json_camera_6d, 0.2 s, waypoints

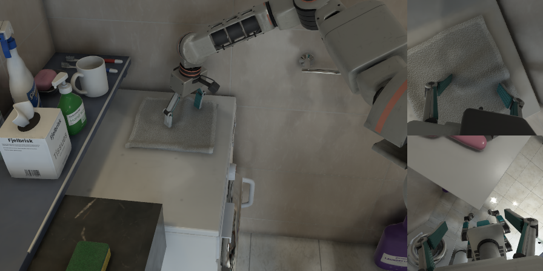R 870 72 990, 1 77 64, 61 50 -61, 144. L -65 -68 1379, -14 66 74, 69 -47 55, 120. Camera 1596, -1 -77 -64
{"right": {"position": [0.870, 0.072, 0.990], "rotation": [0.792, -0.396, 0.464, 0.610, 0.504, -0.612], "gripper": 0.144}, "left": {"position": [-0.065, -0.068, 1.379], "rotation": [-0.713, -0.584, 0.389, 0.687, -0.470, 0.554], "gripper": 0.120}}

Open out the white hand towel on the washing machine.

{"right": {"position": [0.870, 0.072, 0.990], "rotation": [0.792, -0.395, 0.465, 0.610, 0.504, -0.612], "gripper": 0.144}, "left": {"position": [-0.057, -0.087, 1.403], "rotation": [-0.712, -0.587, 0.386, 0.688, -0.472, 0.552], "gripper": 0.120}}
